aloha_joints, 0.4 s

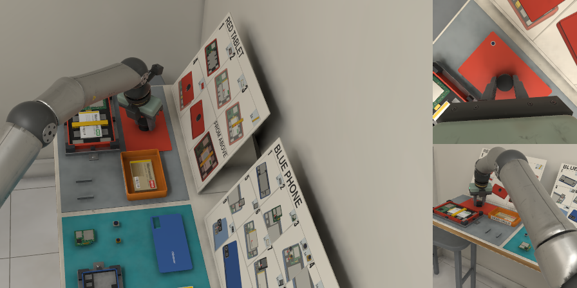R joints 37 63 -6 47 7 54 -3, 628 -494 883, 21 -18 -96, -65 -76 0, 34. Torso joints 497. Base. Camera -677 -301 2106, 68 -21 -70, -21 -97 9
[0.653, 1.099, -0.113, 0.827, 0.118, 0.938, -0.046, 0.31, 0.497, 0.000, 0.000, 0.000]

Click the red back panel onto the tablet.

[0.647, 1.061, -0.117, 0.822, 0.115, 0.982, -0.038, 0.00, 0.497, 0.000, 0.000, 0.000]
